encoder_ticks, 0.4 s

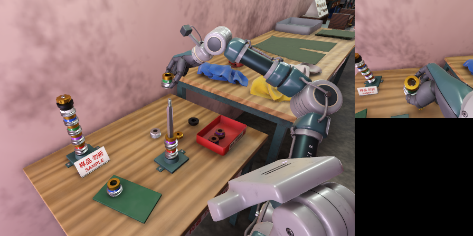R joints -5 125 28 83 121 -63 52, 541 -359 294, 29 48 -83, 86 -51 1, 26, tips 15 19 124, 15 74 125, 6 45 63, -10 42 56, -22 41 51. Torso joints 340. Camera 96 197 619, 49 -66 -56, -81 -59 -1
1992,3466,2364,2992,3421,1331,2645,26,15,19,124,15,74,125,6,45,63,-10,42,56,-22,41,51,340

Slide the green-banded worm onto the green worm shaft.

2115,3481,2360,3126,3411,1290,2776,10,18,45,117,18,49,118,6,44,63,-10,42,57,-21,40,52,340
